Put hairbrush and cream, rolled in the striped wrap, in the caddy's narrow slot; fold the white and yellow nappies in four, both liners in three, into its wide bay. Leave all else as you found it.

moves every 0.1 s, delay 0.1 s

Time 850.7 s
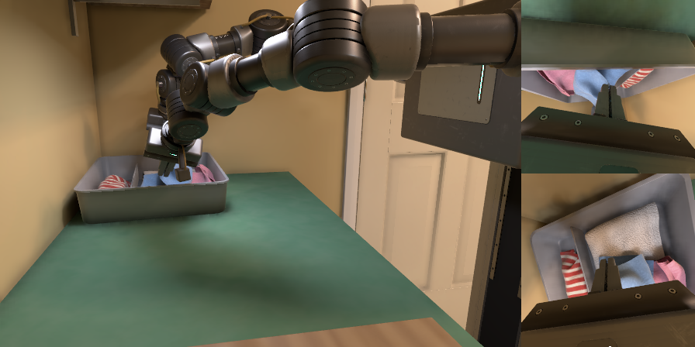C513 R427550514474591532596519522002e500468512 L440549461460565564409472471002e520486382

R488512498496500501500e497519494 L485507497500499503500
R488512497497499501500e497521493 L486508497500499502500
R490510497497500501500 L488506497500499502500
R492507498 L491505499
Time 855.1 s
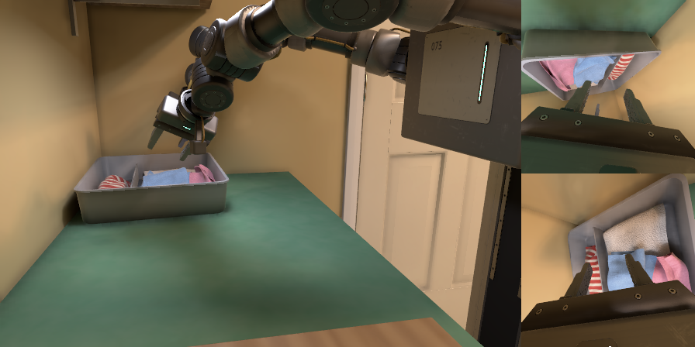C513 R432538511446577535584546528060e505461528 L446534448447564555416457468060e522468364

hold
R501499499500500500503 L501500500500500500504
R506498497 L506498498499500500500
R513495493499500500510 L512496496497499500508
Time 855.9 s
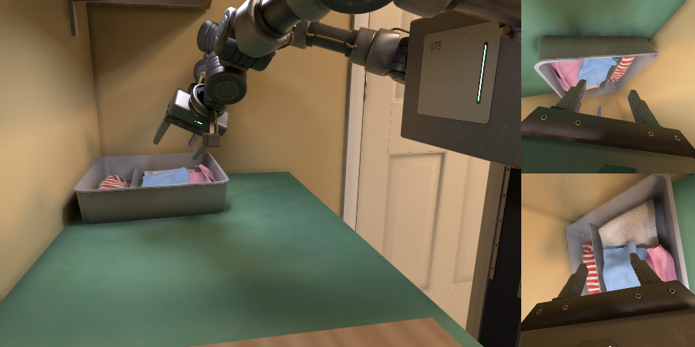C513 R439535506447578532584547527076e507457529 L453532445446567551416456468077e523462361

R537487478495499498500e510473497 L535488486492497499500
R536487479495499498506e511473496 L534488487492497499507
R536487479495499498500e511477498 L534488486491497498500
R537485479494499497506e512476498 L534486484491498497505
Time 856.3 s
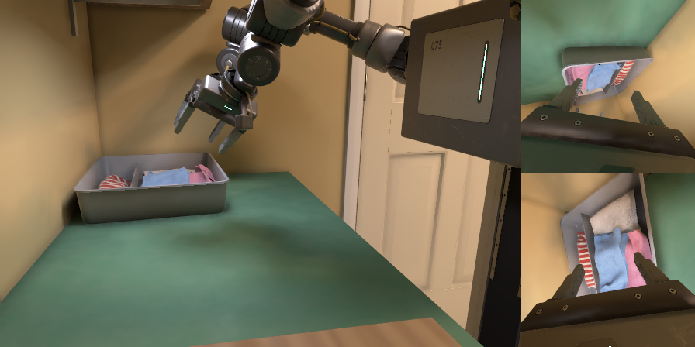C513 R455529497447581525585547525089e512443528 L468526439444572541417453470090e529448358

R537484480494499496500e513477501 L534485482490498495500
R537484480493498495506e513479503 L535485481490498494507
R537484480493498495500e516476502 L535485481490498494500
R536484481493499495506e518474500 L534485481490498494505
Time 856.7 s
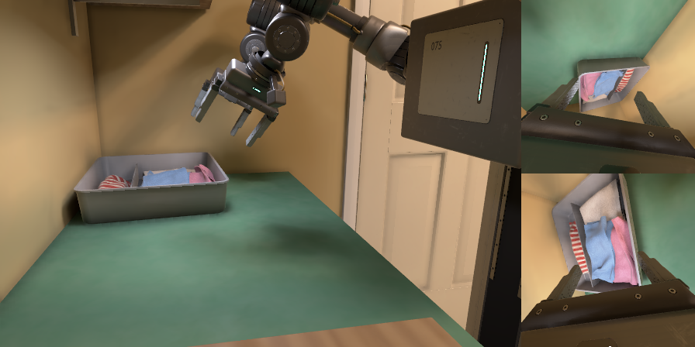C513 R467524490450585519586546523101e515437528 L480521433447579531416454473102e533439358

R537484481493499495500e518476501 L534485480489498493500
R537484481493499495503e515482504 L534485480490498493503
R531486484494499495500e512487505 L529487484491499494500
R524490487495499496500e510490504 L523490488493499496500
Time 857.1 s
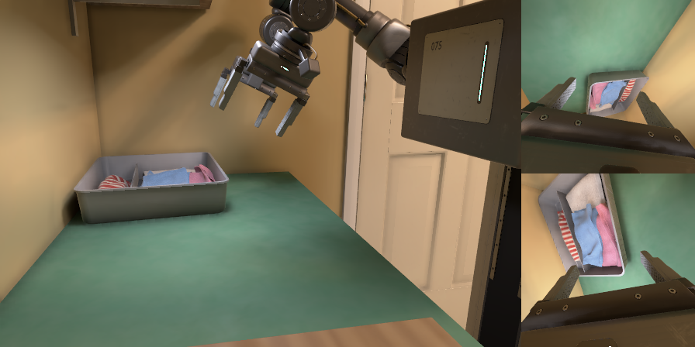C513 R482518483455589510588542520110e522428529 L493515425453586519413457477110e540428359

R514494492 L513494493496499497500
hold
hold
hold
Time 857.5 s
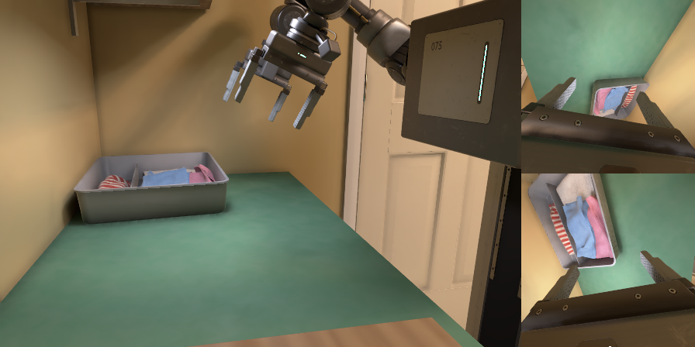C513 R489515479458591505590540519110e525425529 L499512422456589513411459479110e544423360

hold
R500500500 L501500500
hold
hold
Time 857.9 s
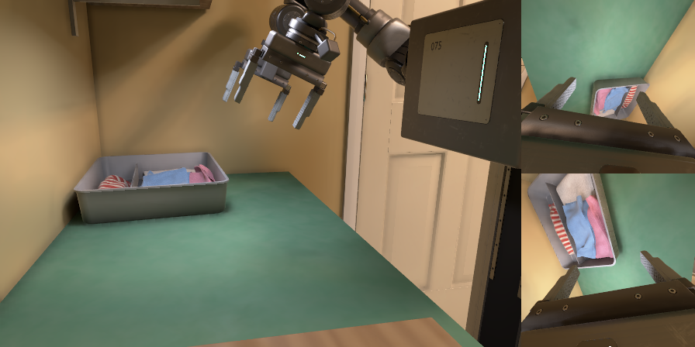C513 R488515479458591505590540519110e525425529 L499513422456589513411459479110e544423360

hold
hold
hold
hold
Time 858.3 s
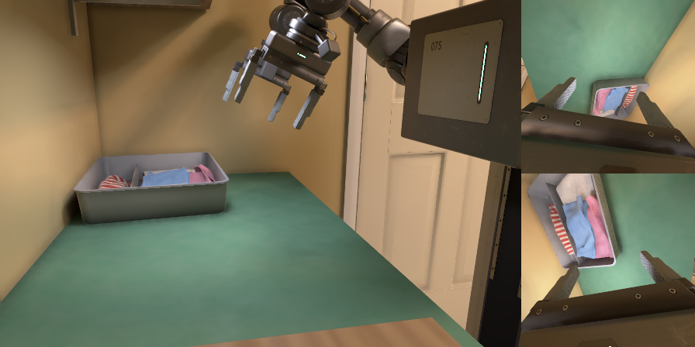C513 R488515479458591505590540519110e525425529 L499513422456589513411459479110e544423360

hold
hold
hold
hold
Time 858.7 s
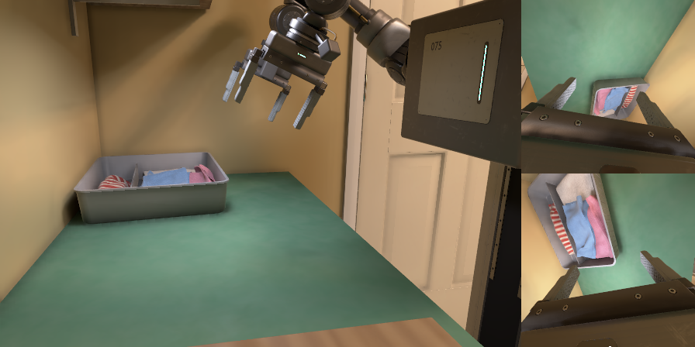C513 R488515479458591505590540519110e525425529 L499513422456589513411459479110e544423360

done
